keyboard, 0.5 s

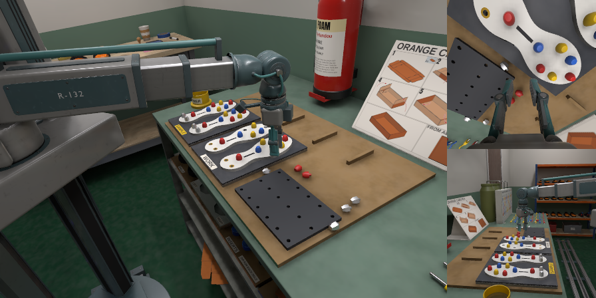R 94 442 672, 2 100 1, 36 -2 93, 32. Base. Camera 525, -7 54 84, 99 12 0

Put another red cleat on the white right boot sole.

> d60 f20 s48 q12 j1
